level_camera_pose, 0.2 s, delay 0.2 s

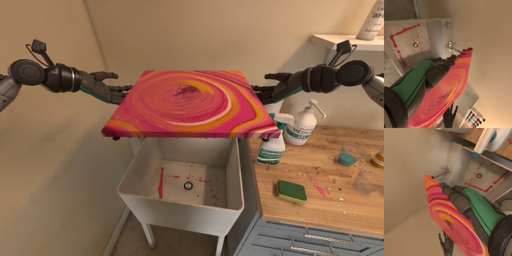R 189 176 482, -85 -14 51, 11 90 43, 15, tips 69 88 87, 30 114 118, 5 122 125, -19 114 119, -42 96 103. L -193 176 482, 86 -13 50, 11 -90 -43, 16, tips 69 -87 87, 30 -114 118, 5 -121 125, -19 -115 119, -42 -97 103. Base. Head 0 38. Camera 665, 0 62 79, 100 0 0
R547544371415486551511590543015t500500500i500500500m500500500r500500500l500500500 L452544371586487550511410457016t500500500i500500500m500500500r500500500l500500500 B500500500 E500500

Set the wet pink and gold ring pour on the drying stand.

R547544371415486551511590542014i499500500m501498500l500499501 L452544371586487550511410457013i499501500m500503501l499500500 B498498501
